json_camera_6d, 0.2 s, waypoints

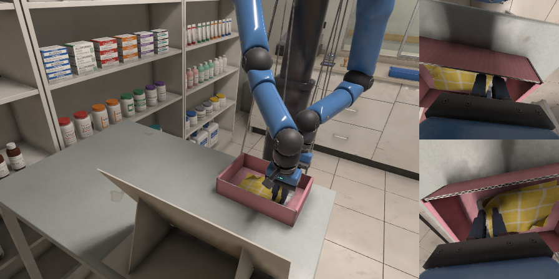R 225 184 872, 4 79 61, -85 -29 44, 18. L 271 152 933, -20 95 25, 85 30 -44, 18. Base. Camera 1439, 4 -87 -50
{"right": {"position": [0.225, 0.184, 0.872], "rotation": [-0.529, 0.534, -0.659, -0.848, -0.292, 0.443], "gripper": 0.018}, "left": {"position": [0.271, 0.152, 0.933], "rotation": [0.491, -0.119, 0.863, 0.847, 0.296, -0.441], "gripper": 0.018}, "base": [0.000, 0.000, 0.000]}

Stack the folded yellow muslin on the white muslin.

{"right": {"position": [0.233, 0.183, 0.867], "rotation": [-0.529, 0.534, -0.659, -0.847, -0.292, 0.444], "gripper": 0.018}, "left": {"position": [0.279, 0.151, 0.928], "rotation": [0.488, -0.111, 0.865, 0.847, 0.298, -0.440], "gripper": 0.018}, "base": [0.000, 0.000, 0.000]}
